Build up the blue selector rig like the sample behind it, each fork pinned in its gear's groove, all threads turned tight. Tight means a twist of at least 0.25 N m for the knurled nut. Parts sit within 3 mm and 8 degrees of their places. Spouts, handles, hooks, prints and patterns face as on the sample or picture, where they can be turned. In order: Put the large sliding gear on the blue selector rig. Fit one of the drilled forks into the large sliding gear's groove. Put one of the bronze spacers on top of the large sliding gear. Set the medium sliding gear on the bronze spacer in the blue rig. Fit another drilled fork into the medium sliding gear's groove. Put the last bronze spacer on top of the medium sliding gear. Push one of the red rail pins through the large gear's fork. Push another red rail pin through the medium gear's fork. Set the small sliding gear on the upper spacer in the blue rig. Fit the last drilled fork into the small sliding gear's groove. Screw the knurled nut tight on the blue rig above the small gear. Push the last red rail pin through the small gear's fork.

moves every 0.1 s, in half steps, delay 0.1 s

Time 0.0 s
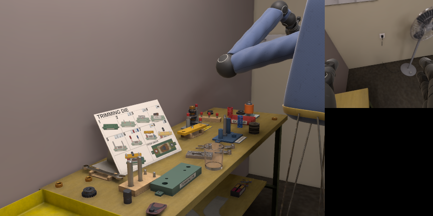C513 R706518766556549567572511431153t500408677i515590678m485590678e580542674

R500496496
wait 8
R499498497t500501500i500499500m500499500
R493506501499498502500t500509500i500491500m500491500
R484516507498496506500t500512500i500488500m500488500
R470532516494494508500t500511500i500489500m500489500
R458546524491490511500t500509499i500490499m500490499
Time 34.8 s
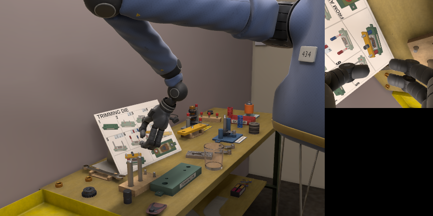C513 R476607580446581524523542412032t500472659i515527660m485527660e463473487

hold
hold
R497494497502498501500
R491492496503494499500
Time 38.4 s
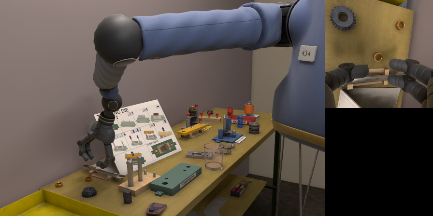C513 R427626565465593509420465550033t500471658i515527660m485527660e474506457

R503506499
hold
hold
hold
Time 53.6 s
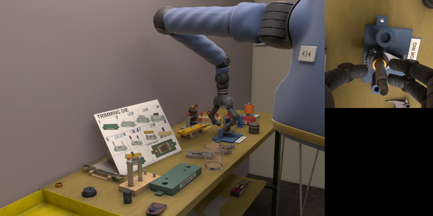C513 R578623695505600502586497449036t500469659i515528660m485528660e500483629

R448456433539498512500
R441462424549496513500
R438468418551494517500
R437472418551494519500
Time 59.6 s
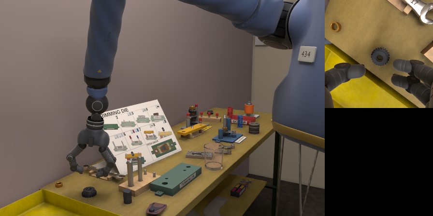C513 R430622536483598502598517499046t500465659i515534660m485534660e474451473

hold
hold
hold
hold
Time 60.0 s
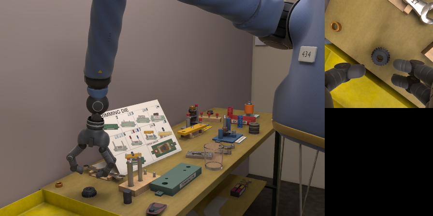C513 R429623536482598502598518499046t500465659i515534660m485534660e474451473

R506496502
hold
hold
hold
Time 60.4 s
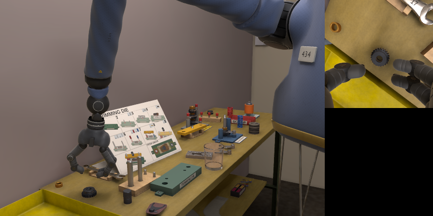C513 R430623536482598502598518499046t500465659i515534660m485534660e474451473

R498512499500500496500e490536492
R494528500497500490500e486566481
R488544497499500480500e482598475
R486550498499500476500e480612481
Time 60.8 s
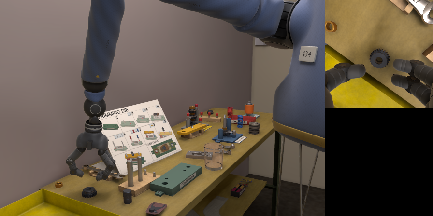C513 R428628536490600501600510499046t500465659i515534660m485534660e472462469

R492546499499500480500e485602485
R500538500499500491500t500503500i500496500m500496500e491582490
R503524499499500497500t500510500i500488500m500488500e493556495
R504514500t500510500i500488500m500488500
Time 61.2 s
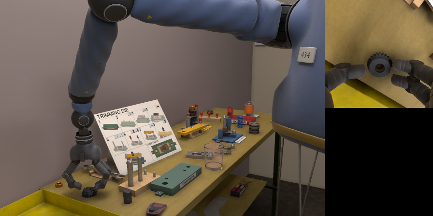C513 R427638536500600500600500499040t500468659i515530660m485530660e471479465

R503504499t500512500i500488500m500488500
Rt500499499i500501499m500501499
Rt500501498i500501498m500501498
Rm500501498
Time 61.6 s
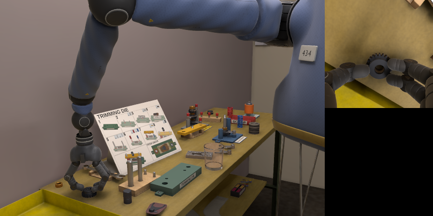C513 R427638536500600500600500499031t500472658i515525660m485525660e471480465

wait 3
Rt500502500i500498500m500498500
hold
hold
R503494499
R503484499i500498500
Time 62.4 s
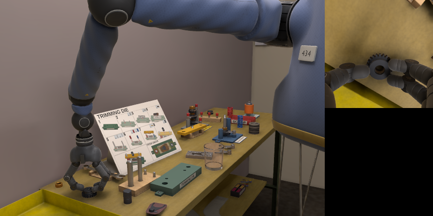C513 R427638536500600500600500499030t500473658i515525659m485526659e471479465

R503466499
R508446501501500503500t500503499m500497499
R519426512506502511500t500504499i500497499
R529416523511504520500
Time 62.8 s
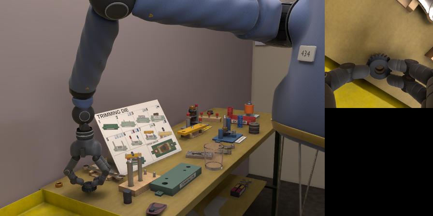C513 R428629537496600502600504498030t500473658i515525660m485525660e474473461

R547416539518506529500t500505498i500496499m500495499e546464437
R562424554527506539500e556482421
R573436565533510546500
R579446571534514544500t500507497i500494498m500494498
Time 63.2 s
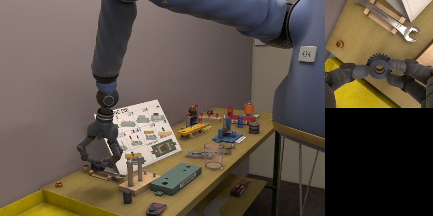C513 R439613548470594519595531496030t500473659i515525660m485525660e486467444

R586454581530518538500e546564426
R588458586523520529500e525560456
R592464592515524517500e494540498
R594466597505528509500e469514533
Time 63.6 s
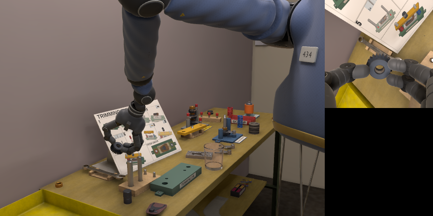C513 R457603567456581539585552490030t500473659i515525660m485525660e490477436

R597468601500532504500e451498562
R595470600499532502500e443488580
R596472598497532501500e439488591
R599476597498534499500e440490603
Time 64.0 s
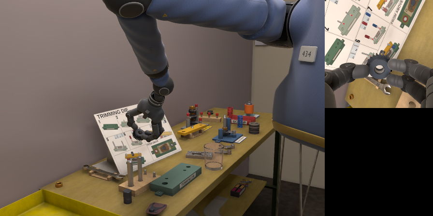C513 R478598589464580547579553470030t500473659i515525660m485525660e478474454

R598478599500534500500e442492608
R598480599500532500500
R595480600500532500500
R595484600500532500500e455502626
